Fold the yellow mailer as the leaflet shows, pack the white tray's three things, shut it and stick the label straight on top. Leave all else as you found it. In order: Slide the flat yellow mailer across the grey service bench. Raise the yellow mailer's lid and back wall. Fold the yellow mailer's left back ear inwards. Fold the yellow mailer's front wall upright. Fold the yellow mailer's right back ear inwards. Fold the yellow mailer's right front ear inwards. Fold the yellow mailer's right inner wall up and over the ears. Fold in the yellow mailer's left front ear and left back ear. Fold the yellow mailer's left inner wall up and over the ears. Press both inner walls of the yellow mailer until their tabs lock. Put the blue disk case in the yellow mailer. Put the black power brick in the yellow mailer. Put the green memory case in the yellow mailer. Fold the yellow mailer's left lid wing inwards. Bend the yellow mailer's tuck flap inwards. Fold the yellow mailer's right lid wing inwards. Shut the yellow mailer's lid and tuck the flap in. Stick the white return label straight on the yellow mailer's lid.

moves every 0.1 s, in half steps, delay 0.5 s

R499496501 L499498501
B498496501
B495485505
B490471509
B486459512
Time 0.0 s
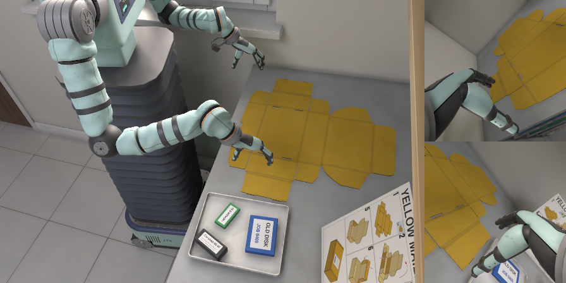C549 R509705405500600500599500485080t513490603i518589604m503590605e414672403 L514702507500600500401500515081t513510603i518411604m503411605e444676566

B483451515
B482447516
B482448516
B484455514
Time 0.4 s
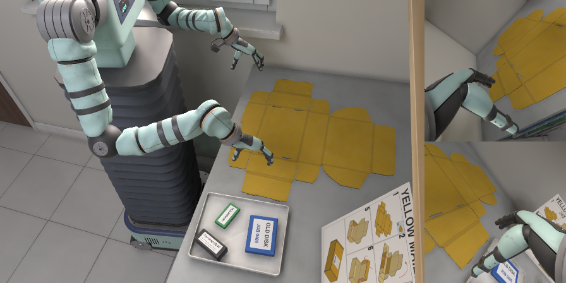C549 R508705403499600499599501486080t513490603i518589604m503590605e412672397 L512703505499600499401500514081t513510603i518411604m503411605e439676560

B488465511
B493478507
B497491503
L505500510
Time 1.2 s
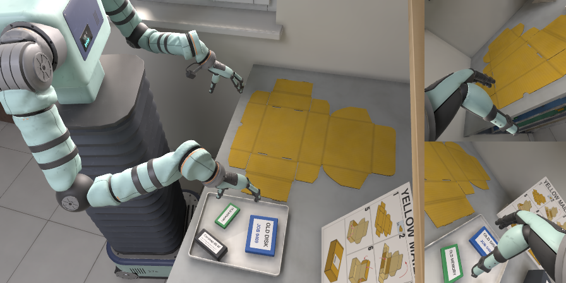C549 R498705375500600501600500493080t513490603i518589604m503590605e403672366 L493702477500600500400500507081t513510603i518411604m503411605e419676531

hold
hold
hold
R502492507 L503496506
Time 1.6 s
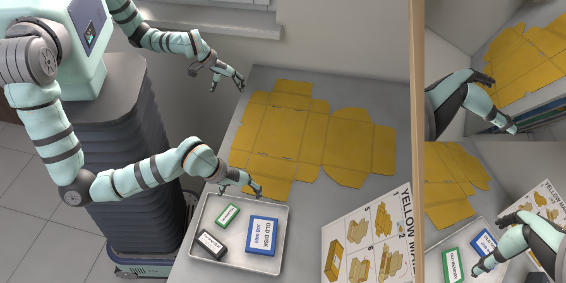C549 R498705377500600500600500493080t513490603i518589604m503590605e403672366 L494702479500600500400500507081t513510603i518411604m503411605e419676531

R513478515 L522484509
R529460524500498500500 L543472515
R545442536 L566460523500502500500
R557428545499498501500 L583450528
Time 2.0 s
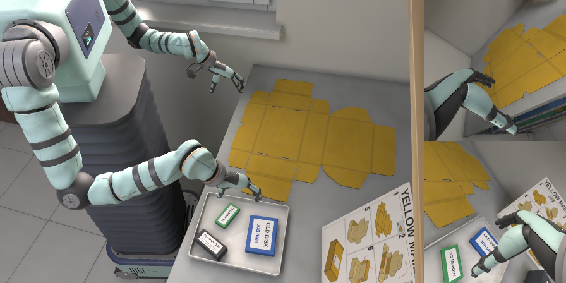C549 R498705376500600500600500493080t513490603i518589604m503590605e403672366 L494702478500600500400500507081t513510603i518411604m503411605e419676530

R561422549499496501500 L589448531
R561420551 L589446533500502500500e577462506
R559420552500498500500 L588444532e578456507
R558420549500498500500 L586444531e574454503
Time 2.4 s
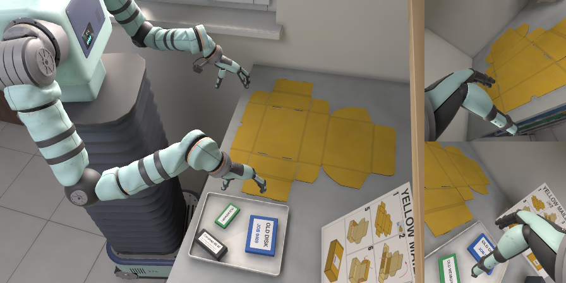C549 R504697381500600500600500494080t513490603i518589604m503590605e411672368 L503697481500600500400500507081t513510603i518411604m503411605e426674530

R557422547500496500500 L585446529e571450500
R556424546 L585446529500502500500
R548434539500498500500 L587446529
R535450530 L587446529
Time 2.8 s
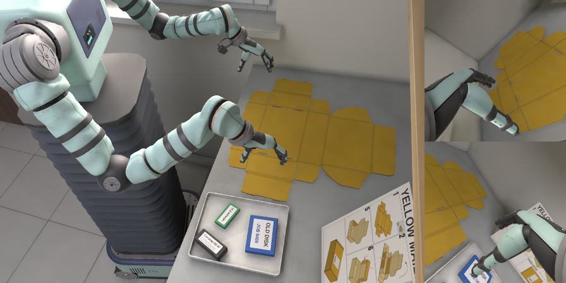C549 R518681392499600500600501496080t513490603i518589604m503590605e431667375 L524686488499600500400499509081t513510603i518411604m503411605e443666530

R518472516 L585446529
R502488504 L583446528500502497500
L569454523
L550464516
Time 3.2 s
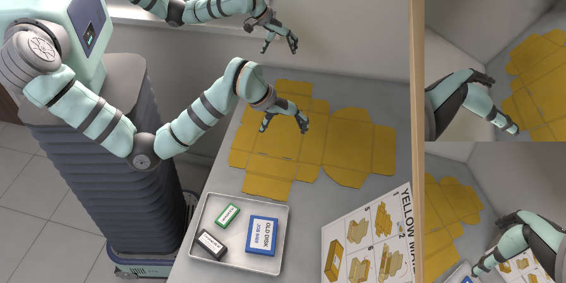C549 R531665402498600499600502498080t513490603i518589604m503590605e447657382 L543675494498600500401498510081t513510603i518411604m503411605e459653530

L526478510501500499500
hold
hold
hold
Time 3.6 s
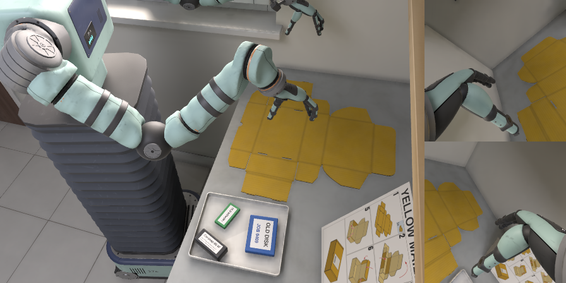C549 R534662404498600499600502498080t513490603i518589604m503590605e450654384 L562664500498600499401498511081t513510603i518411604m503411605e472637527

L497498500
hold
R496494499
hold
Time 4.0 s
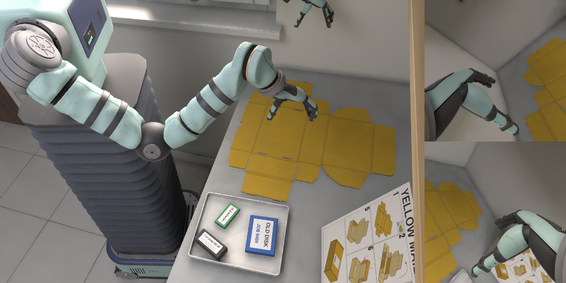C549 R533662404498600499600502498080t513490603i518589604m503590605e450655384 L566662501498600500401498511081t513510603i518411604m503411605e474633526

hold
hold
R497500500 L497498500
R497506500e501508501 L497506500e501506496
R497516500e500520506 L496516499e503518494
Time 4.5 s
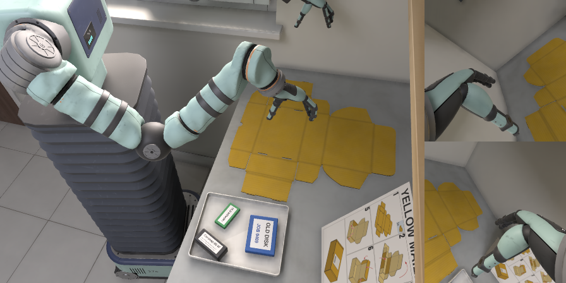C549 R533662404498600499600502498080t513490603i518589604m503590605e450655384 L566662501498600500401498511081t513510603i518411604m503411605e474633525

R497528500e503532508 L496528499e503530494
R499536499e503540508 L499534499e503538494
R499544499e500546508 L497544500e503544494
R497548500e499546507 L497548500e501546493
R497540500e500542506 L497540500500500500500e503542494
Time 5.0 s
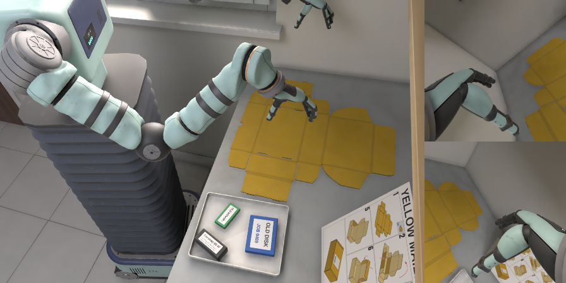C549 R533664404498600499600502498080t513490603i518589604m503590605e450657385 L566665502498600500401498511081t513510603i518411604m503411605e474635525

R497534500e503540506 L497536500e504540496
R497532500e506540505 L497532500e504540498
R497534500e506542505 L497534500e504542498
R497538500e506544505 L497536500e504544498
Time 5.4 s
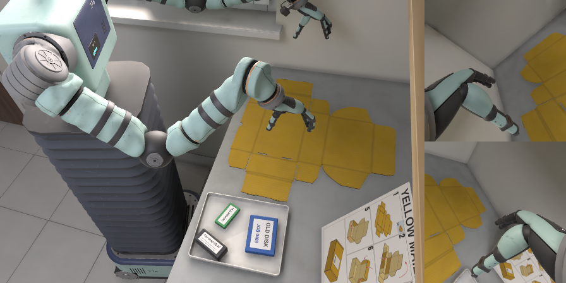C549 R533675404498600499600502498080t513490603i518589604m503590605e449667386 L566675501498600500401498511081t513510603i518411604m503411605e474645524

R497536500e506544505 L496536499e504544498
R499536499e505542507 L497538500e504544498
R499536499e506542505 L497536500e506542497
R497534500e507542507 L496532499e507544498
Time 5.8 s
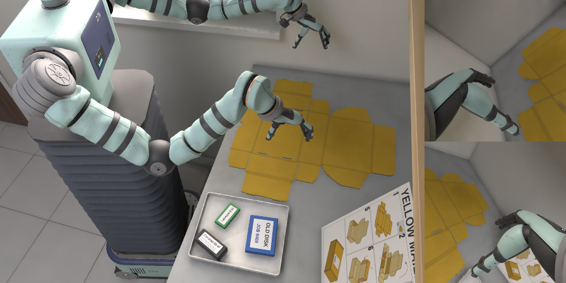C549 R533683404498600499600502498080t513490603i518589604m503590605e450677388 L566684502498600500401498511081t513510603i518411604m503411605e474655524

R497534500e507544507 L497534500e507546498
R497538500501498501500e507546507 L497538500e507546498
R497538500e506546508 L497538500e507548498
R497536500500500500500e506546508 L499536499500500500500e507546498
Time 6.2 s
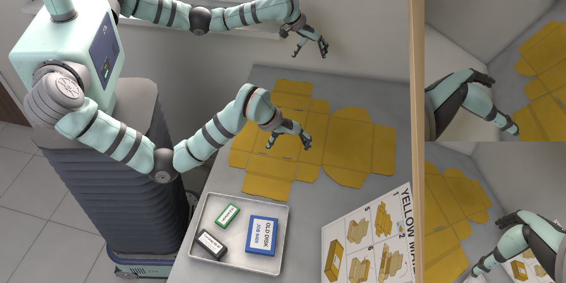C549 R533693403498600500600502498080t513490603i518589604m503590605e450687389 L566693502498600500401498511081t513510603i518411604m503411605e474666524

R497534500e507546510 L497534497e507546498
R497534500e507546510 L497532500e507548498
R497536500e509546511 L497536500e507550498
R500536500e508546512 L496536499e507550498
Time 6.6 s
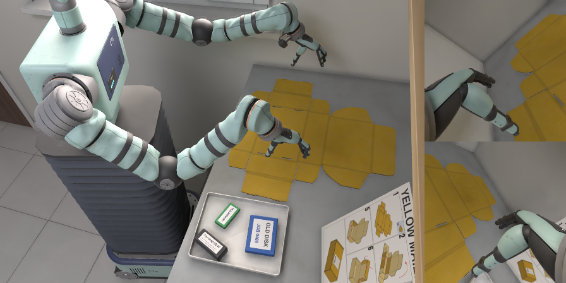C549 R533701404497600500600503499080t513490603i518589604m503590605e451697391 L566702502498600500401498511081t513510603i518411604m503411605e475677524

R499534499e508546515 L497534500e507550498
R497526500e511544521 L497526500e510548498
R497518500e514538524 L496516499e511542497
Re508522521 Le505524494
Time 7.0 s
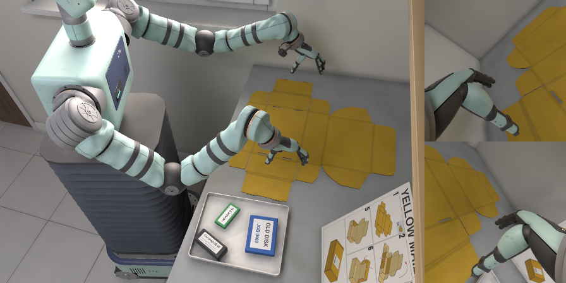C549 R533710404497600500600503499080t513490603i518589604m503590605e452708393 L566711501498600500401498511081t513510603i518411604m503411605e476689524

R497498500499500499500
hold
hold
hold
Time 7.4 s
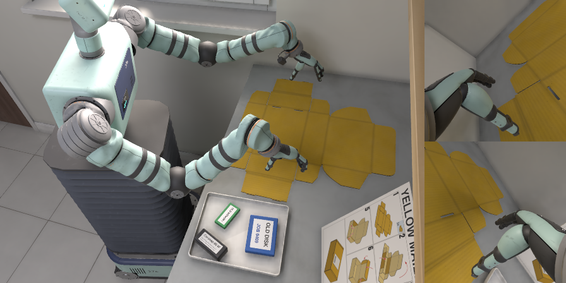C549 R533717404498600500600502499080t513490603i518589604m503590605e454718398 L566717501498600500401498511081t513510603i518411604m503411605e478700524

hold
R498516496e494506480 L500514500
R497530494e487512461 L497528500
R495536493e484512452 L496534499
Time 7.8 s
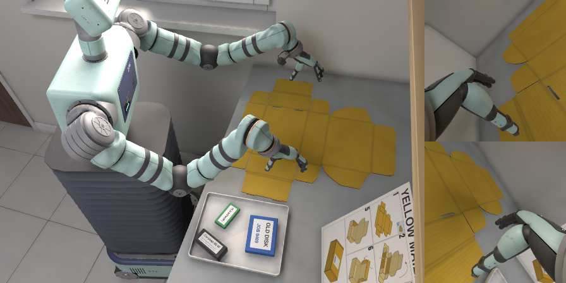C549 R533716404498600499600502499080t513490603i518589604m503590605e454718399 L565717501498600500401498511081t513510603i518411604m503411605e478701524

R495534493503502500500e485508454 L497532497
R497520494e490504469 L497518500
R497506497 L497504500
hold
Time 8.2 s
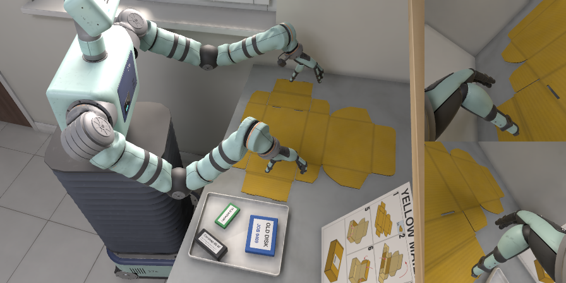C549 R533720403498600499600502499080t513490603i518589604m503590605e453720395 L566720502498600500401498511081t513510603i518411604m503411605e477702524

hold
L497498500
hold
hold
